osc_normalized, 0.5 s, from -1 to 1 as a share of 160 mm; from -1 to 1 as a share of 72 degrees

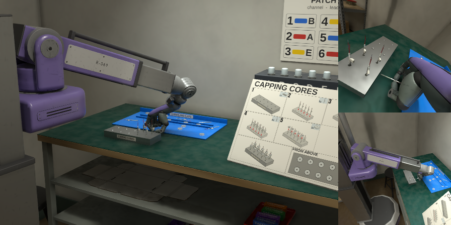R 557 -46 804, -21 -2 -98, -9 100 0, 0, tips 18 38 104, 19 57 104, 7 33 77, -8 29 70, -17 31 62. Base. Camera -752 -1071 1341, 78 57 -26, 59 -81 0

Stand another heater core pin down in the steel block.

[0.002, 0.001, 0.057, 0.000, 0.000, 0.000, 1.00, 0.000, 0.000, 0.000, 0.000, 0.000, 0.000, 0.000, 0.000, 0.000, 0.000, 0.000, 0.000, 0.000, 0.000, 0.000, 0.000, 0.000, 0.000]
